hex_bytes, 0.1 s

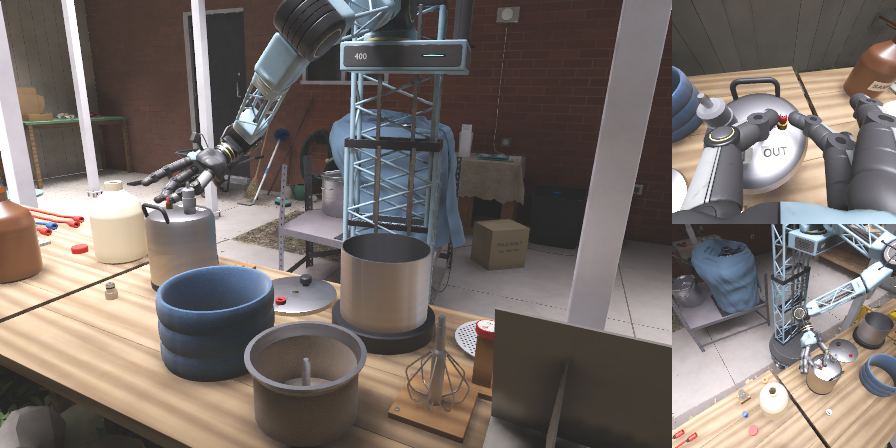R -425 273 1148, -59 48 -65, -75 0 67, 12, tips 0 -19 176, 30 95 177, 0 16 178, -30 95 176. Camera 507, 0 29 96, 100 -1 0

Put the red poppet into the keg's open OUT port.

82D80179A800800800D9D80080080080085A7CD8008008008008737C0
